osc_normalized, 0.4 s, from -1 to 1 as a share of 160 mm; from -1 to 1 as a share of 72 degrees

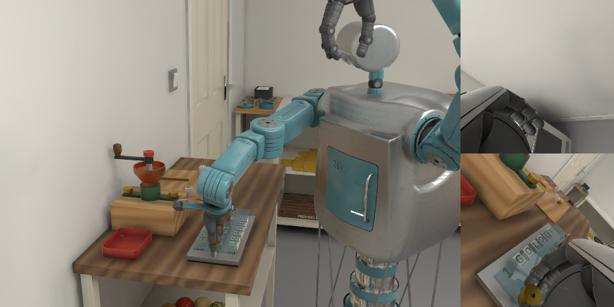R 529 -47 905, -1 1 -100, -51 -86 0, 22, tips 16 26 124, 25 63 126, 6 64 126. L 451 300 1406, 0 0 -100, -100 0 0, 45, tips 15 -17 124, 21 -77 125, 4 -77 125. Base. Camera 985 899 1471, -45 -84 -30, -89 47 1

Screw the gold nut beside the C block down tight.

[0.000, 0.000, 0.000, 0.000, 0.000, 0.000, 0.23, -0.004, -0.048, 0.002, 0.001, 0.071, -0.005, 0.001, 0.056, 0.003, 0.000, 0.000, 0.000, 0.000, 0.000, 0.000, 0.07, 0.000, 0.000, 0.000, 0.000, 0.000, 0.000, 0.000, 0.000, 0.000, 0.000, 0.000, 0.000]
